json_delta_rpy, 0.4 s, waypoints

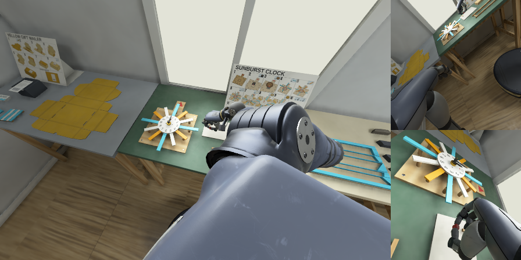R 303 -485 44, 0 0 -100, 100 8 0, 2, tips 18 34 106, 19 57 108, 7 45 63, -10 43 56, -22 42 51. L 283 399 232, 0 0 -100, -35 94 0, 96, tips 15 29 113, 21 -122 113, 4 -123 115, -12 -123 111, -29 -118 91. Base. Head -54 55. Camera 92 -58 699, 34 -46 -82, -81 -59 0

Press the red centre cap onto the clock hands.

{"right": {"position": {"x": 140.1, "y": 72.7, "z": 36.7}, "grip": 0.01, "thumb": {"thumb_x": 0.9, "thumb_y": 11.0, "thumb_z": -6.0}, "index": {"index_x": 2.9, "index_y": -12.0, "index_z": -8.0}, "middle": {"middle_x": 0.0, "middle_y": 0.0, "middle_z": -0.1}, "ring": {"ring_x": -0.3, "ring_y": -0.2, "ring_z": 0.2}, "little": {"little_x": 0.7, "little_y": -0.8, "little_z": 0.7}}, "left": {"position": {"x": 0.6, "y": 0.0, "z": -0.2}, "thumb": {"thumb_x": 0.1, "thumb_y": 0.2, "thumb_z": -0.2}, "index": {"index_x": 0.0, "index_y": -0.6, "index_z": -0.5}, "middle": {"middle_x": 0.0, "middle_y": -0.4, "middle_z": -0.4}, "ring": {"ring_x": 0.0, "ring_y": 0.0, "ring_z": 0.1}, "little": {"little_x": -0.4, "little_y": -1.7, "little_z": -1.3}}, "base": {"forward": 0.0, "left": -0.2, "turn_left": 0.0}, "head": {"pan": 0.1, "tilt": 0.0}}
